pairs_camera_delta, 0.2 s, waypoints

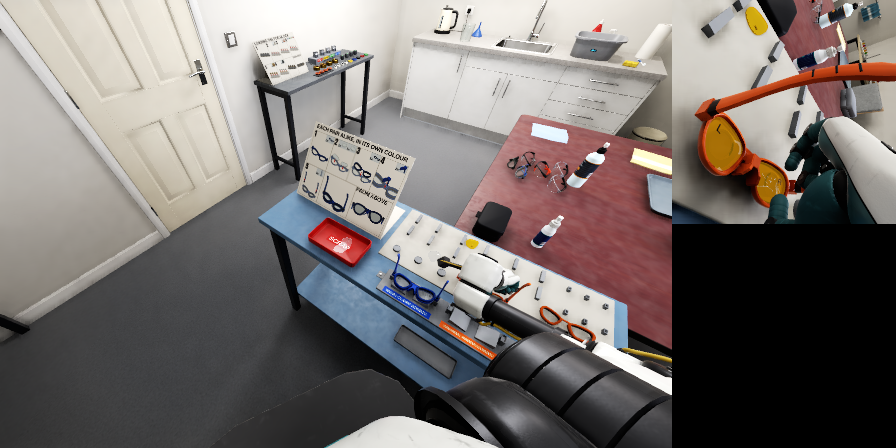R 454 209 730, 32 82 47, 70 -54 47, 14, tips 18 27 106, 18 67 107, 6 44 74, -10 40 66, -21 39 60. Base. Head -23 47. Camera 714, 0 -68 -73

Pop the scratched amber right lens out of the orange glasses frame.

position x=+0 y=-1 z=+1 thumb thumb_x=+0 thumb_y=+0 thumb_z=+0 index index_x=+0 index_y=+0 index_z=+0 middle middle_x=+0 middle_y=+0 middle_z=+0 ring ring_x=+0 ring_y=+0 ring_z=+0 little little_x=+0 little_y=+0 little_z=+0
